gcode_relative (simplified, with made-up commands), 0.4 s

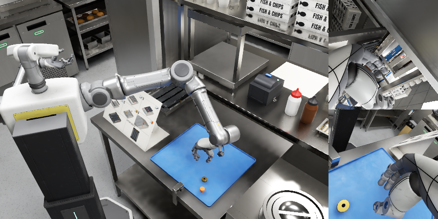R -158 -669 976, 1 0 -100, 65 76 0, 34, tips 14 26 134, 25 76 135, 7 76 135, -11 43 71. L 700 -57 1210, -7 -78 62, 2 63 78, 50, tips 13 -17 134, 26 -84 135, 7 -84 135, -11 -44 71. Base. Camera -1048 -313 2113, 75 -15 -65, -23 -97 -5

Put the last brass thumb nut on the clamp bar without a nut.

T1 G91 G1 X-45.4 Y13.4 Z-30.2 A-0.1 B-0.2 C13.2 S34.3
